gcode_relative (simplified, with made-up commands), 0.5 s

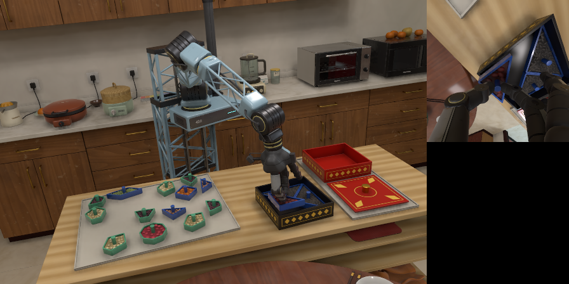R 879 -139 120, 10 13 -99, -53 84 6, 9, tips 0 -18 175, 30 95 176, 0 14 178, -30 108 170. Base. Camera 1674 -870 782, -79 47 -39, 54 84 -9

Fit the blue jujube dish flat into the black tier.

G91 G1 X0.4 Y-0.2 Z-37.0 A-0.2 B0.7 C0.0 S0.0
